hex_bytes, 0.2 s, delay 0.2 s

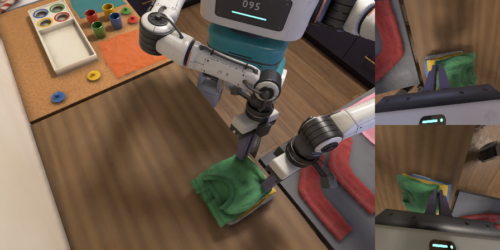R 167 714 324, -9 96 -25, 84 21 50, 8. L 229 711 224, -18 98 -11, -83 -21 -51, 8. Base. Camera 808, -1 86 52, 100 1 0

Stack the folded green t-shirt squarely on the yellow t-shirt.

80384B7DF800800800F117F37B97EE800800800F24800800800
